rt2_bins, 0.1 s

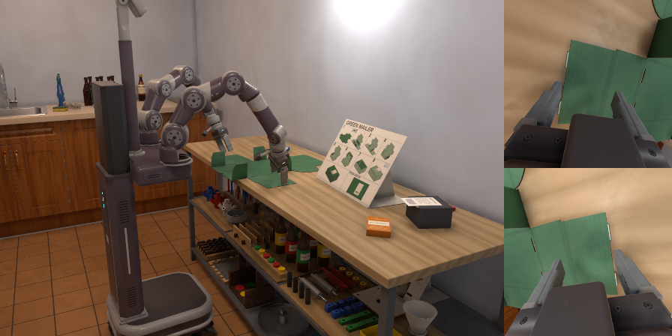R 499 -264 42, 27 34 -90, -3 -93 -36, 80. L 501 269 42, 28 -33 -90, 0 -94 34, 80. Base. Camera -478 -1796 602, 46 84 -28, 88 -48 -1

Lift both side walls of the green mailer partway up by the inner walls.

0 129 129 125 117 137 130 38 129 128 126 138 137 126 38 128 128 128
